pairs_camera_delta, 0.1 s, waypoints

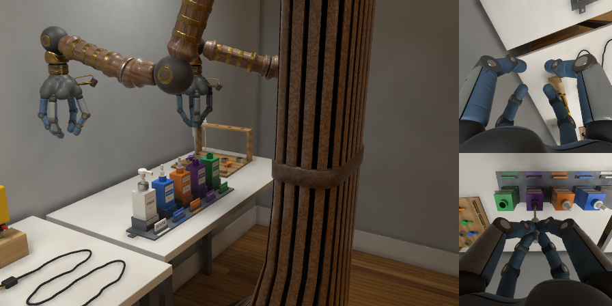R -131 -116 1657, -1 96 29, -97 6 -24, 10, tips 0 -15 178, 15 0 179, 0 15 179, -15 0 179. L -529 -74 1421, 0 95 30, 99 3 -10, 50, tips 0 35 178, 34 0 179, 0 -35 179, -35 0 179. Base. Camera 698, 0 -95 -30

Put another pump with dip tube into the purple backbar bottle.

R: position x=+0 y=+15 z=+5 rotation rx=+0.7 ry=+0.2 rz=-0.7 grip=-10 thumb thumb_x=+0 thumb_y=+10 thumb_z=-6 index index_x=-18 index_y=+0 index_z=-11 middle middle_x=+0 middle_y=-18 middle_z=-10 ring ring_x=+18 ring_y=-1 ring_z=-11 | L: position x=+0 y=+0 z=+1 rotation rx=-0.1 ry=-0.4 rz=-0.2 grip=+1 index index_x=+0 index_y=+0 index_z=+0 middle middle_x=+0 middle_y=+0 middle_z=+0 ring ring_x=+0 ring_y=+0 ring_z=+0 | base forward=+0 left=+0 turn_left=+0.0
